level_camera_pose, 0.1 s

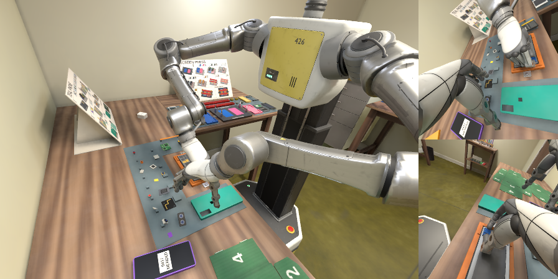R 26 509 559, 25 96 12, 45 0 -89, 5, tips 17 35 122, 18 66 124, 7 47 76, -10 44 68. L 4 435 389, 0 100 0, 87 0 -50, 104, tips 9 10 133, 25 -112 135, 6 -113 135, -11 -113 131. Base. Camera 528, 4 54 84, 100 -7 0
R507627390525596512545500411005t500500500i500500500m500500500r500500500 L501609347500600500587500450104t500500500i500500500m500500500r500500500 B500500500

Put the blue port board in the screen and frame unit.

R506627390525596512545500410004m500500501
